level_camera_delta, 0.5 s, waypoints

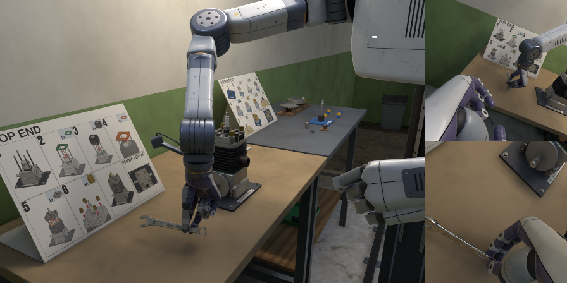R -59 420 706, -24 88 -40, 32 47 82, 0, tips 15 39 124, 24 54 125, 6 54 125, -10 43 56, -22 42 51. L 223 217 467, 0 57 82, 100 0 0, 17, tips 17 -24 107, 17 -70 108, 6 -44 74, -10 -40 66, -22 -39 60. Base. Camera 469, 0 29 96, 100 0 0

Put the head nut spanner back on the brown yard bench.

R499518500500500500499t501509497i498493497m500498499r500499500l501498501 L500500501499500500499t500500500i500500501m500500499r500500500l500500500 B500500500
